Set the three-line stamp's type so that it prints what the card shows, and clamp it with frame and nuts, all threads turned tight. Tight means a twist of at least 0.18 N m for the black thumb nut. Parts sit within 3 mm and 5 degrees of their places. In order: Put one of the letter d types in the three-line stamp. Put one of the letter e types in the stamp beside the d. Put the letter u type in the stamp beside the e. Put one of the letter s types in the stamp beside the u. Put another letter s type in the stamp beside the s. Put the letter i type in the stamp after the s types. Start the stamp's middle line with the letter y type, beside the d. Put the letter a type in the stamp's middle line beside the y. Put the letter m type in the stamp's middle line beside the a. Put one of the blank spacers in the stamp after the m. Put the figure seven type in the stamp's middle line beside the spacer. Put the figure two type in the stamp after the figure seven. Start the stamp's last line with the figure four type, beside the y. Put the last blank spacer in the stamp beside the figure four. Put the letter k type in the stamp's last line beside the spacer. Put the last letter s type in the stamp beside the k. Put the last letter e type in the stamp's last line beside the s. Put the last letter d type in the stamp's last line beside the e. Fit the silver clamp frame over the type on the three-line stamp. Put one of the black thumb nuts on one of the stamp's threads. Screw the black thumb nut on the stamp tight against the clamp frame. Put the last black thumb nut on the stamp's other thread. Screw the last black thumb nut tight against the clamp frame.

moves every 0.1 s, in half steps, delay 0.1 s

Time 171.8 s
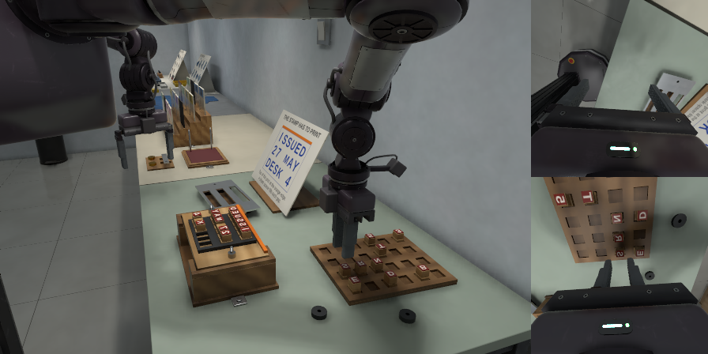C521 R535599405499600500527500404028e529492340 L422584490500600500582500558110e356490512

R500518500
R498506499e503500511
R498500499e503494511
Re501498504
hold
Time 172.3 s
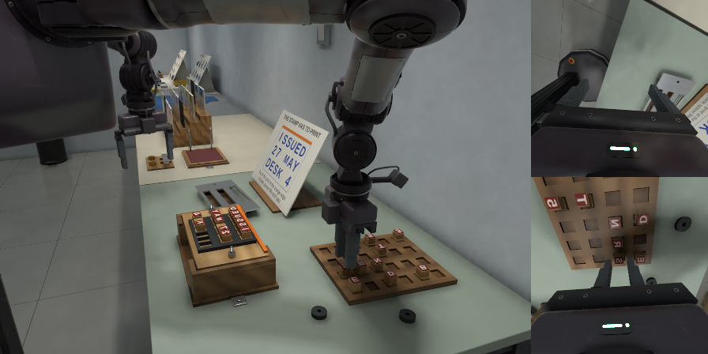C521 R535603405500600500527500404028e529494342 L422583490500600500582500558110e356491512

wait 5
R498498499
hold
hold
R496508501
R496518501
R496524499e501520511
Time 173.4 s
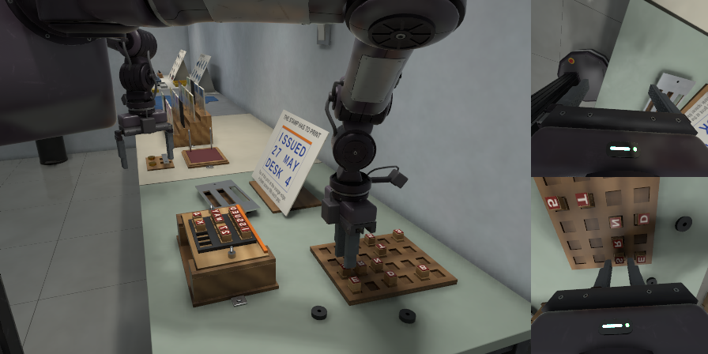C521 R535603405500600500527500404028e529494342 L422584490500600500582500558110e356490512

R498522499e500526508
R498516499
R498508499
R498504499
hold
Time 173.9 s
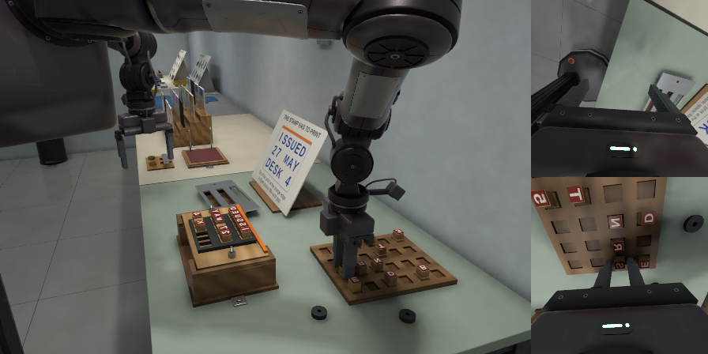C521 R535609405500600500527500404028e529498343 L422583490500600500582500558110e356491512

hold
hold
R498498499500500500472
hold
hold
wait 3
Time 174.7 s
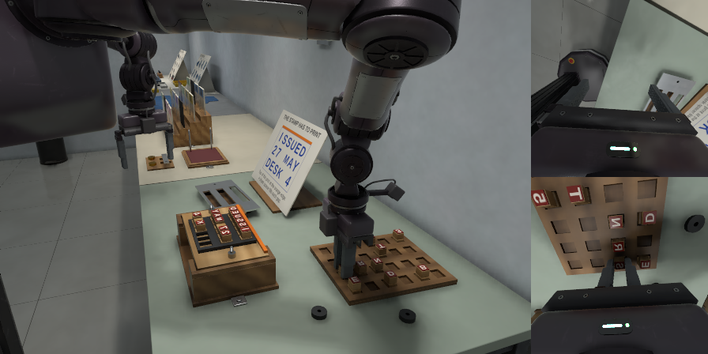C521 R535609405500600500527500404017e529498343 L422584490500600500582500558110e356491512

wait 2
R501492498
R501480498
R494464500
R485448502500498500500
R472442502500486500500
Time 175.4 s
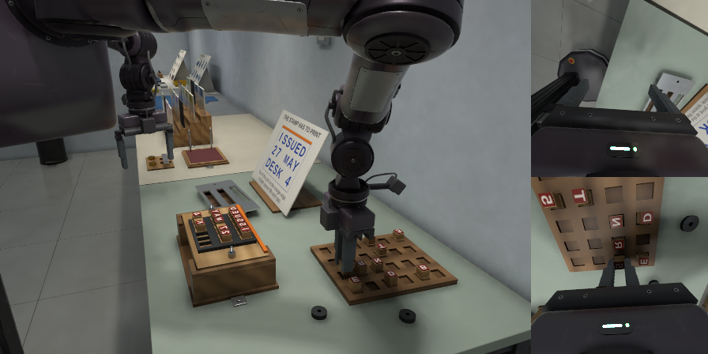C521 R534605405500600500527500404017e529497342 L422584490500600500582500558110e356491512

R452444507500468500500
R437454509498454499500
R428466510498446499500e507482519
R426474511499442502500
R424480511499440502500
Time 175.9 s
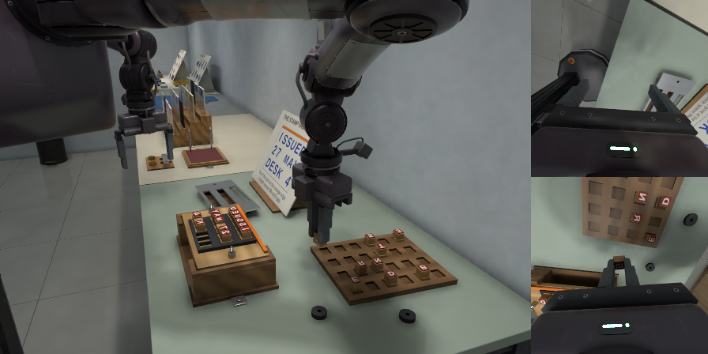C521 R521592407501600500556500417017e529492341 L422584490500600500582500558110e356491512

R424482511500440500500
R424482511500440500500
R424482511500442500500e506490550
R424482511500442500500e505490554
R424482511499440502500e503488559
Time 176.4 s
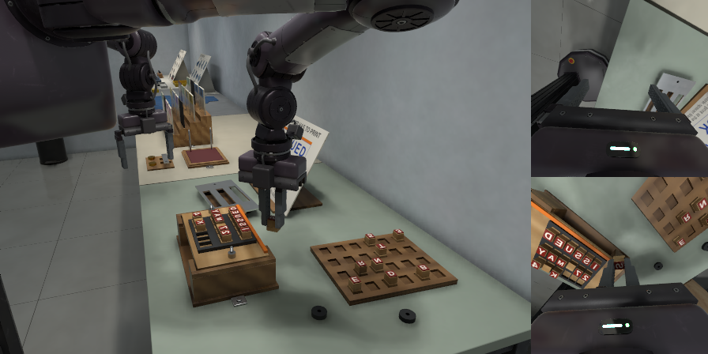C521 R500586411501600500592500461017e531490350 L422583490500600500582500558110e356491512

R424482511499440502500
R426484511500442500500
R426488510500444500500
R430494511500454500500e486478581
R433506509500470500500e481480584
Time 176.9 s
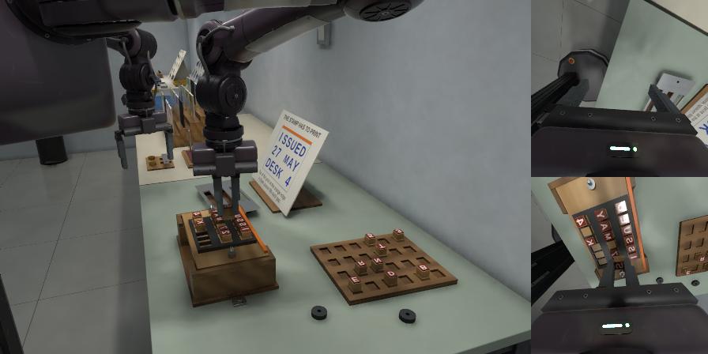C521 R479582414500600500598500517017e530488369 L422584490500600500582500558110e356490512

R448520506500482500500e483504564
R472536502e489526536
R490538497e497528516
R497530495
R501518498
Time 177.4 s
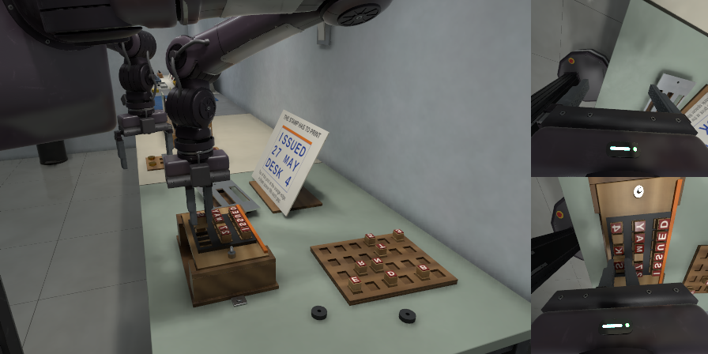C521 R468589416500600499594500533017e526489384 L422584491500600500582500558110e356491512

hold
hold
hold
hold
hold
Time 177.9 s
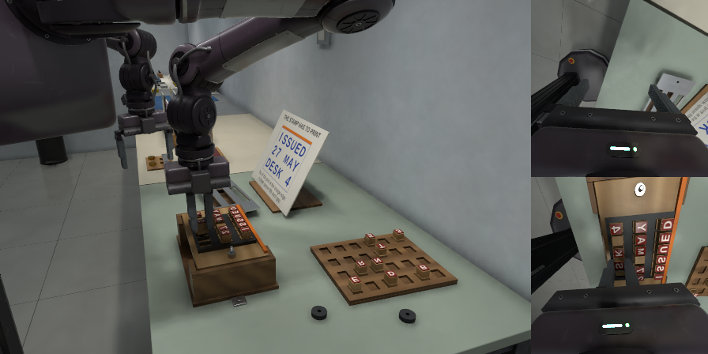C521 R468591416500600500595500533017e526491384 L422584490500600500582500558110e356490512

hold
hold
R501500496
hold
hold
R499500498
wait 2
R499502498
R499506498
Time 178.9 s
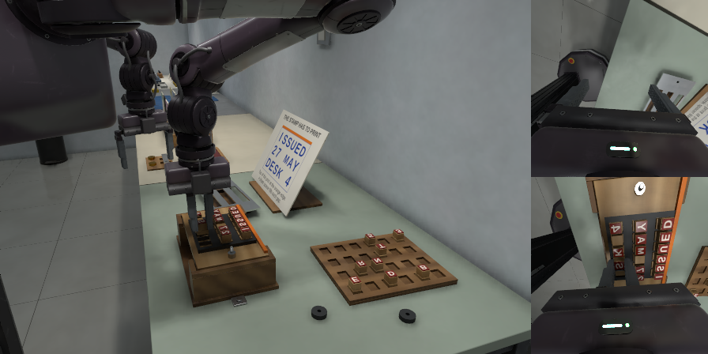C521 R468591416500600500595500532017e526491384 L422584490500600500582500558110e356490512

R499508498
R501510498
R501510498
R501510498
hold
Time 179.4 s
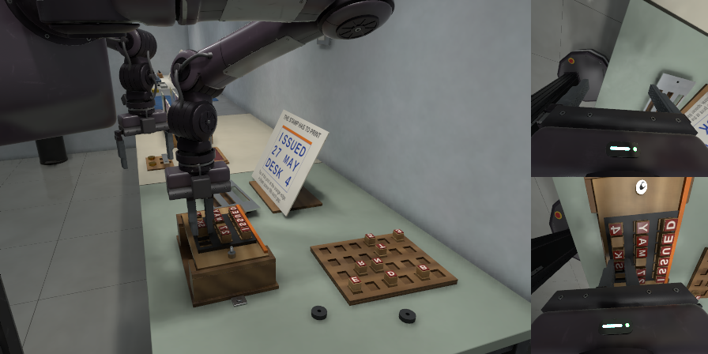C521 R468594416500600500595500532017e526493384 L422584490500600500582500558110e356490512

R501500498
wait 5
R501500498500500500511
hold
hold
hold
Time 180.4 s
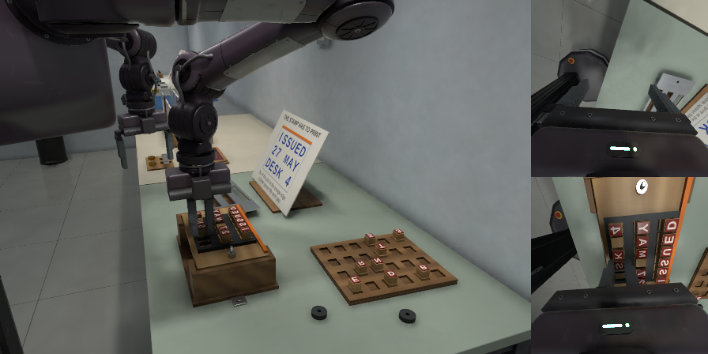C521 R468594416500600500595500532017e526493384 L422584490500600500582500558110e356490512

R499498496
R499486496
R501474498
R510462495500502500500
R521454492500506500500
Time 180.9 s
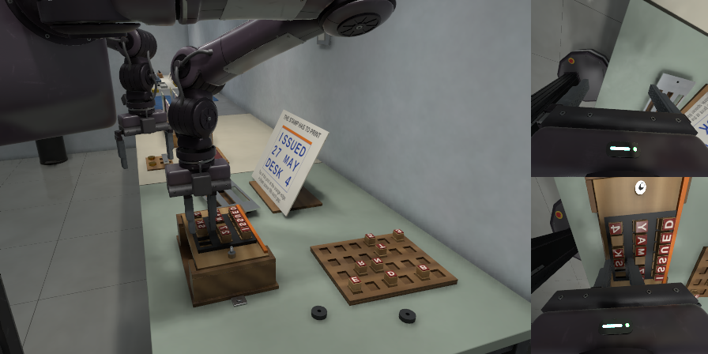C521 R469591416500600500595500533028e527491384 L422584490500600500582500558110e356490512

R545462482500522500500
R568476476500542500500
R581488472500556500500
R586496471500562500500e507492400
R584502471500562500500e500494408
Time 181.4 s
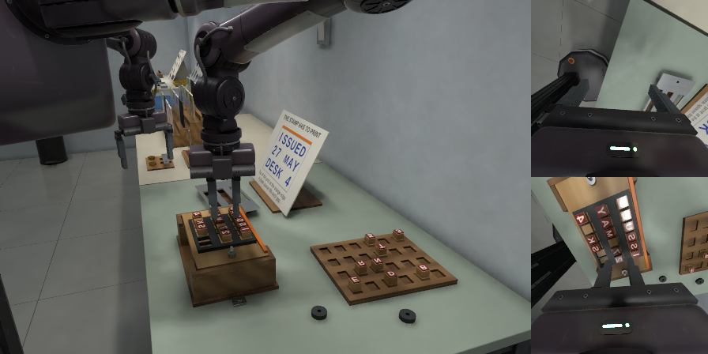C521 R483583411500600500600500504028e531485364 L422584490500600500582500558110e356490512

R583506472501562498500
R583508472501564498500
R583512472500564500500
R583516472500564500500
R581520474500562500500
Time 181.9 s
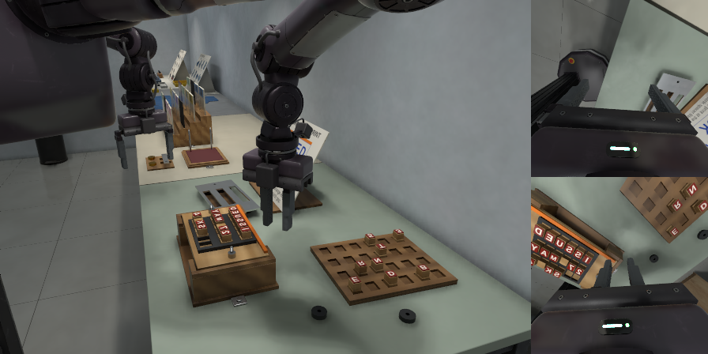C521 R506585404500600500584500446028e529486340 L422584490500600500582500558110e356490512

R579522473501562498500
R578524475501562498500
R574528476500554500500e494504492
R567532478500546500500
R553536484501530498500
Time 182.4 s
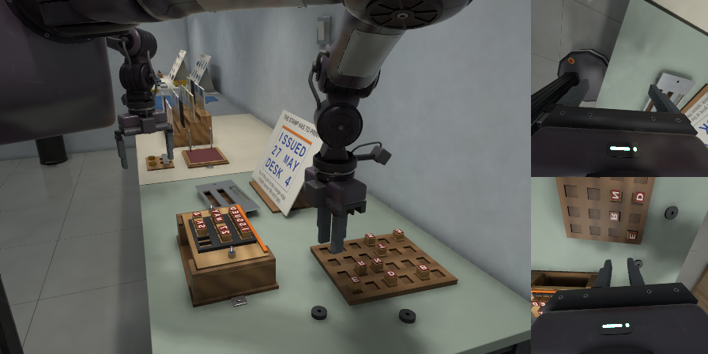C521 R529592397499600500540500408028e526489331 L422584490500600500582500558110e356490512

R535542487501512498500
R517538491e503520511
R505526497e502520509
R498512499e502514509
hold
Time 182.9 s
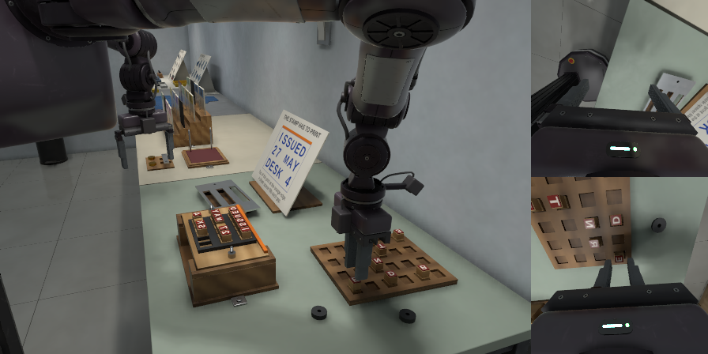C521 R538602394500600500527500404028e526493332 L422583490500600500582500558110e356491512

R498500499
hold
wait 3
R498498499
R498496501
hold
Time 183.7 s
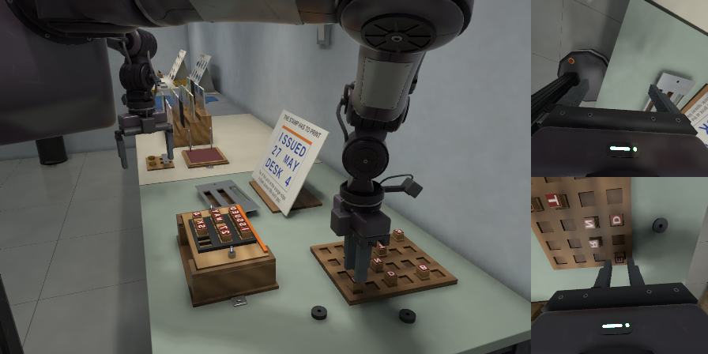C521 R538603394500600500527500404028e526494332 L422584490500600500582500558110e356490512

hold
hold
R498508499
R498518499
R499524498
R499524498
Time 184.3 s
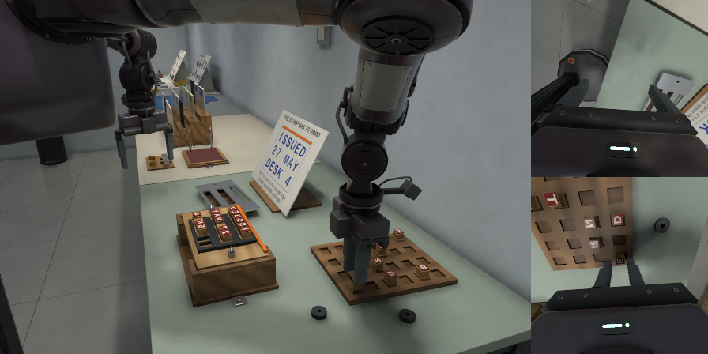C521 R537605394500600500527500404028e527495333 L422584490500600500582500558110e356490512

R498518499
R498510499
hold
hold
hold
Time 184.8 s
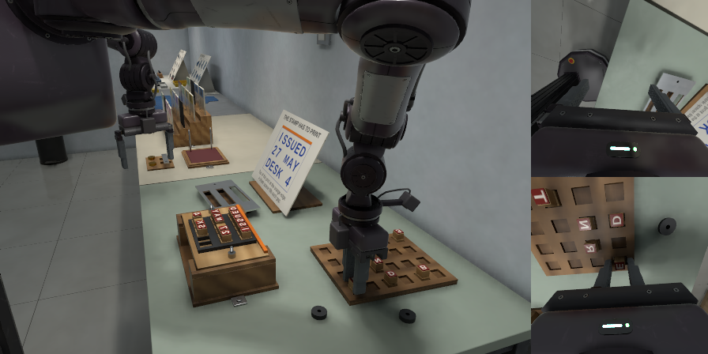C521 R537609394500600500527500404028e527496334 L422584490500600500582500558110e356490512

R498498499500500500472
hold
hold
hold
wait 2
R500492500
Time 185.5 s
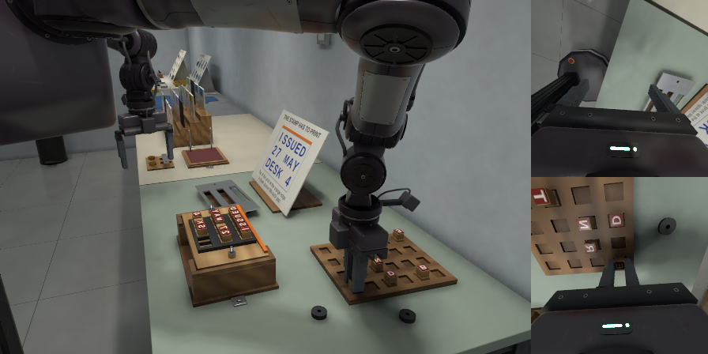C521 R537609394500600500527500404017e527496334 L422584490500600500582500558110e356490512

R498480499
R494464500
R487448502
R471440506500488500500
R451444511498470499500
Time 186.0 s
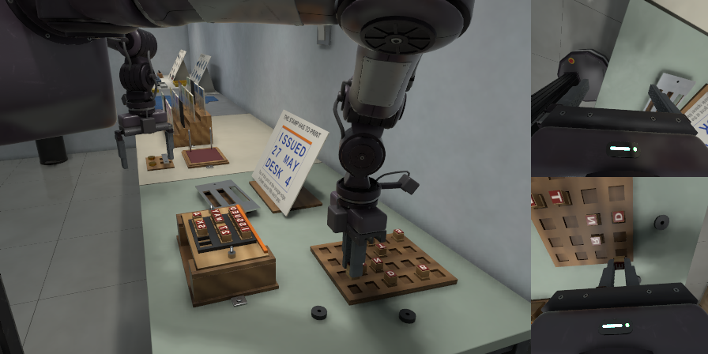C521 R535600395500600501528501404017e526494331 L422584490500600500582500558110e356490512

R435454514498454499500e504484507
R428466516499444502500e508484517
R424476517499442502500
R422480519500442500500
R422482519500440500500
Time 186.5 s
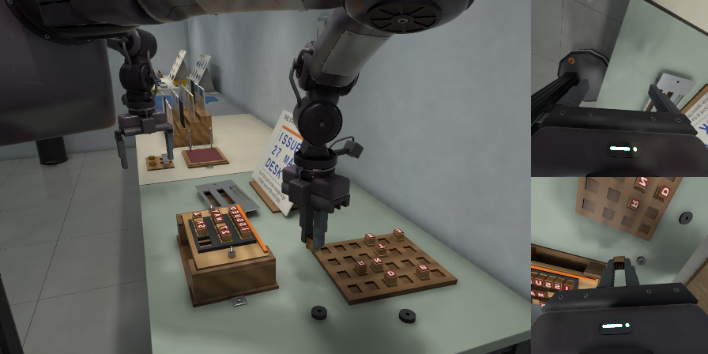C521 R517590400500600500569500428017e527490332 L422584490500600500582500558110e356491512

R422482517500440500500
R422482517500440500500
R422482519500440500500e512490558
R422482519499440502500e511488568
R422482519499440502500e508492578
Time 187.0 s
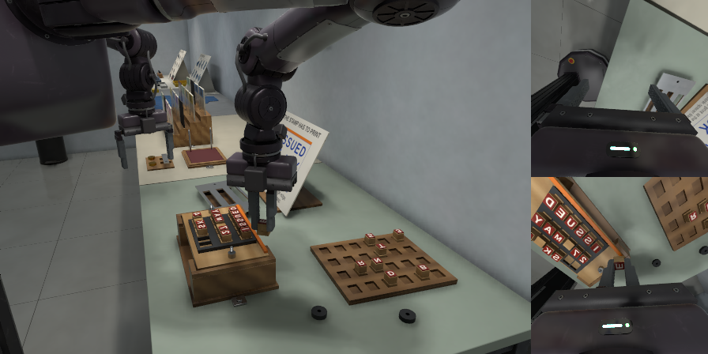C521 R496585405500600500598500478017e530489344 L422583490500600500582500558110e356490512

R424484517500442500500e505494583
R425486515500444500500e499494587
R428494516500454500500e494500584
R433506516500468500500e490506585 Le501506502
R449520510499484502500e484498575
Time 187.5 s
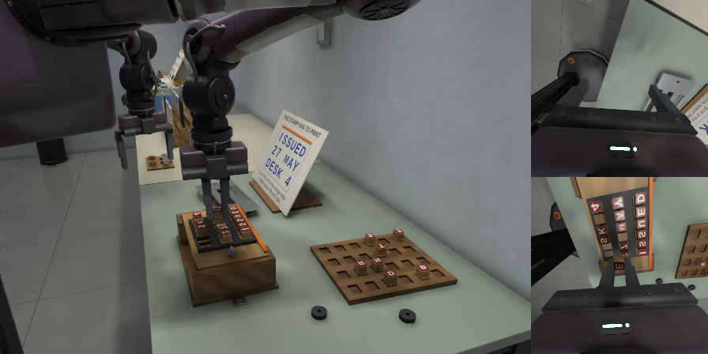C521 R475583410501600500596499528017e530487367 L422584490500600500582500558110e356491512

R472534504501494502500e490504549
R490538499e498516522
R497530497e500516506
R501518498e501512502
R501506498e502506499
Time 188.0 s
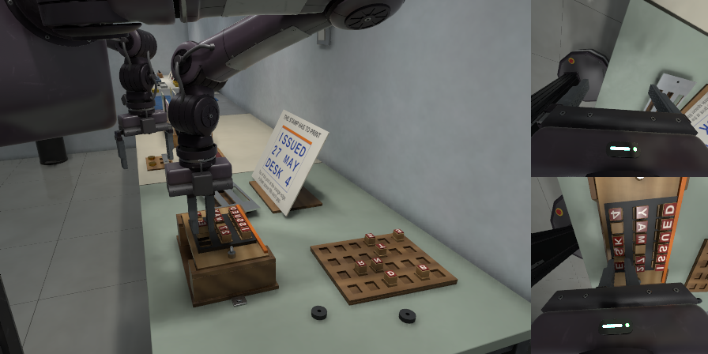C521 R470591411500600500595501533017e528489379 L422584490500600500582500558110e356491512

Re500504500
hold
hold
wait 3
R501500496
hold
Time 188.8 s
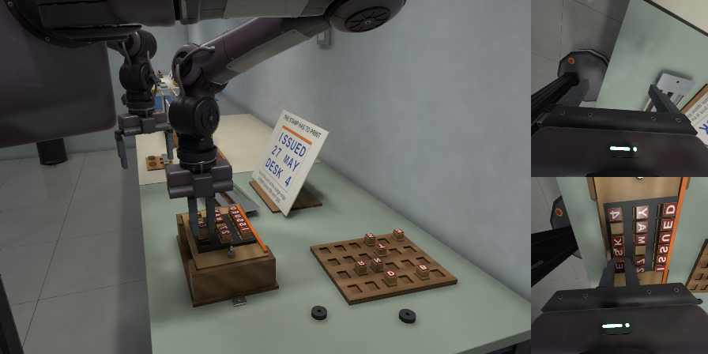C521 R470591411500600500595500533017e528490379 L422584490500600500582500558110e356491512

hold
hold
R499500498
R498504499
R498508499
R501510498
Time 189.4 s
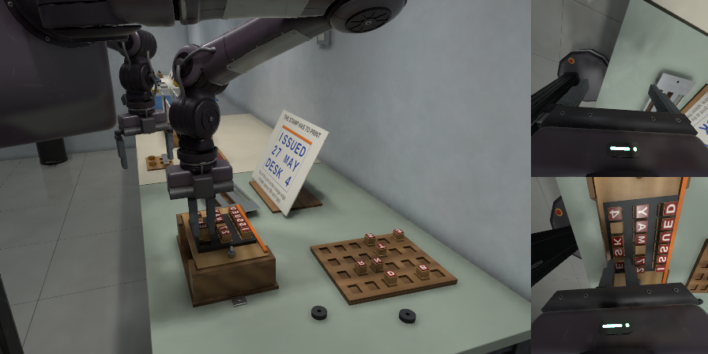C521 R470591411500600500595500533017e528491379 L422584490500600500582500558110e356491512

R501510498
R501510498
R501506498
R501502498501500498500
R501500498500500500500
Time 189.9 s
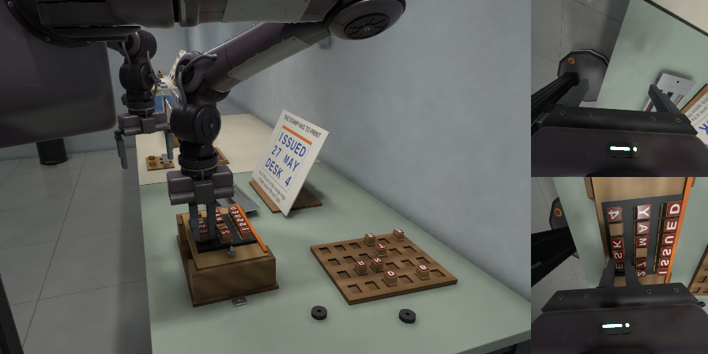C521 R470594411499600500595501533017e528492379 L422584490500600500582500558110e356491512

R501500498500500500500
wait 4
R501500498500500500511
hold
hold
hold
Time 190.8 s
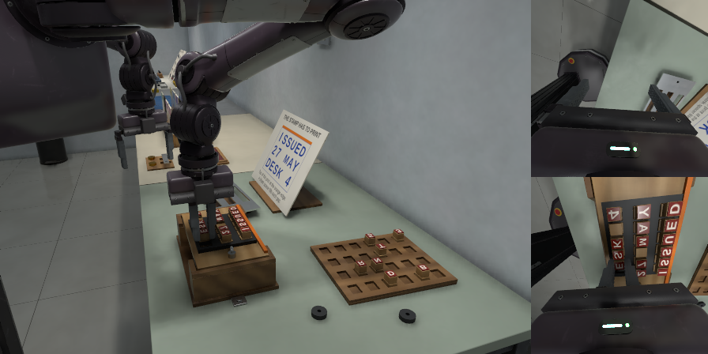C521 R470594411499600500595501533017e528492379 L422584490500600500582500558110e356491512

hold
hold
R499494498
R499480498
R503468497
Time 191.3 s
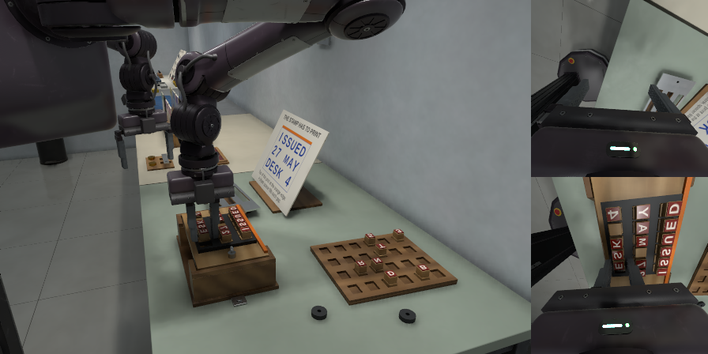C521 R470594411500600500595500533028e528492379 L422584490500600500582500558110e356491512

R514458494500502500500
R536456492501512498500
R566466488500530500500
R591482483500546500500
R601494482500558500500
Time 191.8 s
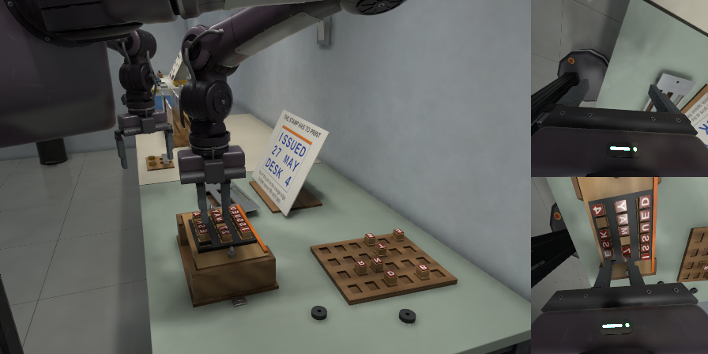C521 R478584410500600500598500522028e530485367 L422584491500600500582500558110e356491512

R603500482500562500500e496498407
R603504482500564500500e492496422
R603506482500564500500
R603510482501564498500
R601514482499564498500
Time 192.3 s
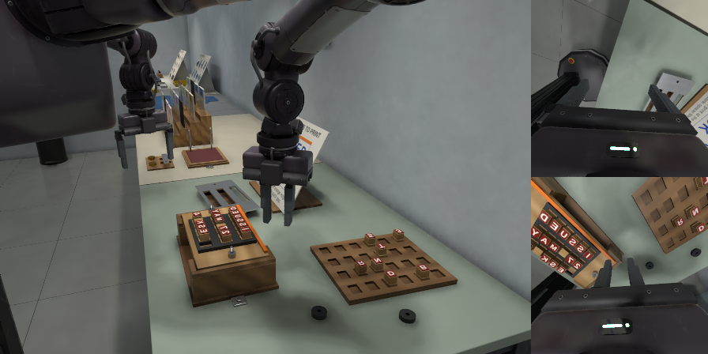C521 R507584406499600500593501464028e529485342 L422583490500600500582500558110e356491512

R601518484498564499500
R601520484500564500500
R599522483501564498500
R594526484501560498500e502508507
R589530487501552498500e506508516
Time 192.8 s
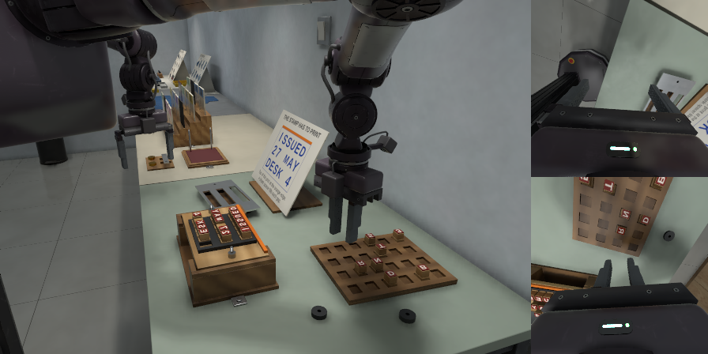C521 R535589401499600500555500416028e528488335 L422584490500600500582500558110e356491512

R577534487501538498500e508510521
R555540491501520498500
R533540495501508498500
R511532497
R501520498
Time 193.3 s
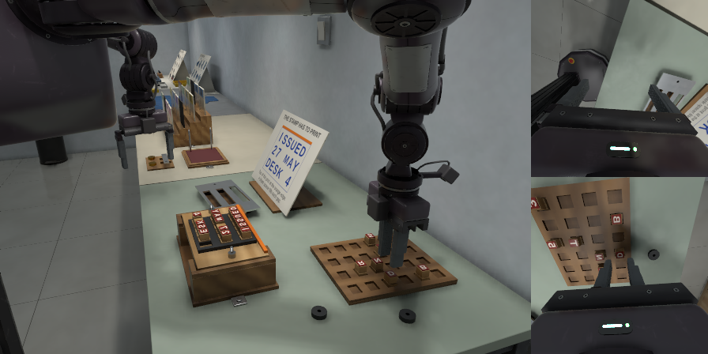C521 R554600399500600500527500404028e529492340 L422584490500600500582500558110e356490512

R498508499
hold
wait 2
R498500499
hold
hold
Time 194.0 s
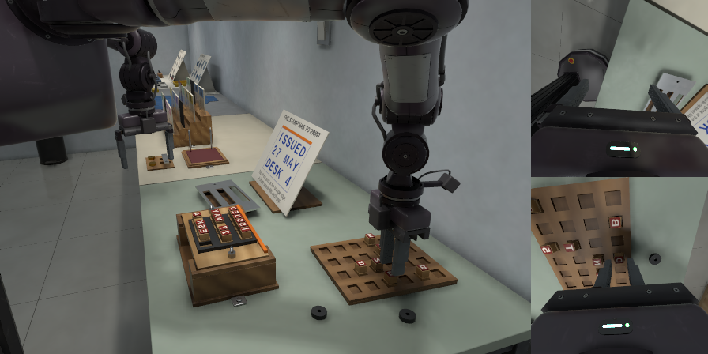C521 R554603399500600500527500404028e529493341 L422584490500600500582500558110e356490512

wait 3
R496496501
hold
R498498499
hold
hold
R499508498
R499518498
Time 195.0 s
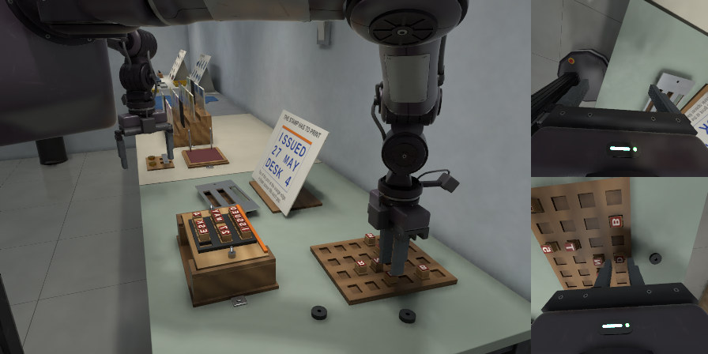C521 R554603399500600500527500404028e529493341 L422584490500600500582500558110e356490512

R499522498
R499522498
R498518499
R498508499
R498502499
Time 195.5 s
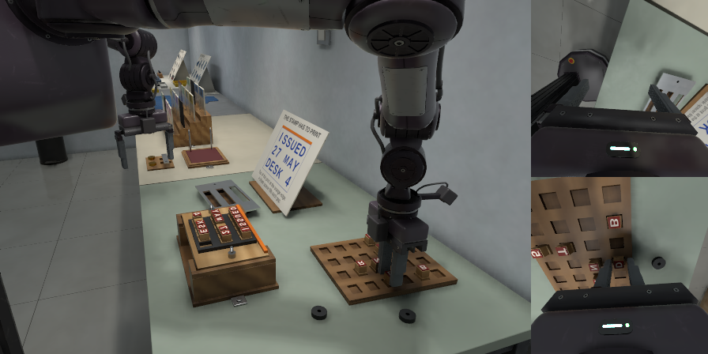C521 R554608398500600500527500404028e529495343 L422584490500600500582500558110e356490512

hold
hold
hold
R499498498500500500472
hold
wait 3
